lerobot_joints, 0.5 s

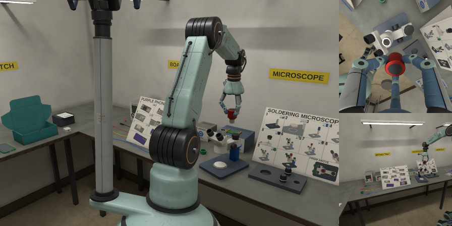R joints 12 20 86 1 65 76, 504 -110 308, 0 -1 -100, 3 -100 1, 37, tips 0 -26 146, 22 12 146, -24 14 146. Torso joints 271. Base. Camera -697 -218 686, 90 31 -31, 33 -95 -1
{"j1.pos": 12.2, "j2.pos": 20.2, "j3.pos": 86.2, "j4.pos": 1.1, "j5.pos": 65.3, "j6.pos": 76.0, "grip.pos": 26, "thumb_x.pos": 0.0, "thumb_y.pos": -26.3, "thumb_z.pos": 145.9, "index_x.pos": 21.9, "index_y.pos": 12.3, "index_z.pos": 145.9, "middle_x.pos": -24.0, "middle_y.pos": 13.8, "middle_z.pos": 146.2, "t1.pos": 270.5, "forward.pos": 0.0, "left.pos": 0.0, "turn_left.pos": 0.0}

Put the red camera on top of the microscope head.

{"j1.pos": 8.0, "j2.pos": 21.4, "j3.pos": 88.5, "j4.pos": 1.0, "j5.pos": 61.8, "j6.pos": 78.1, "grip.pos": 15, "thumb_x.pos": 0.0, "thumb_y.pos": -6.8, "thumb_z.pos": 137.2, "index_x.pos": -2.9, "index_y.pos": -0.7, "index_z.pos": 132.0, "middle_x.pos": 1.9, "middle_y.pos": -2.1, "middle_z.pos": 131.3, "t1.pos": 270.5, "forward.pos": 0.0, "left.pos": 0.1, "turn_left.pos": 0.0}
